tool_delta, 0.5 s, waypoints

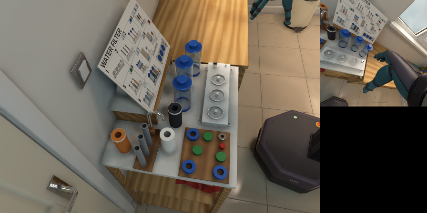R 341 505 700, 0 100 0, -90 0 44, 96, tips 15 -12 123, 21 106 124, 4 106 125, -13 107 122, -28 104 102. Base. Camera 868, -8 82 57, 100 9 0

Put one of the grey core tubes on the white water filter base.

R502501501500500500500 B546587547
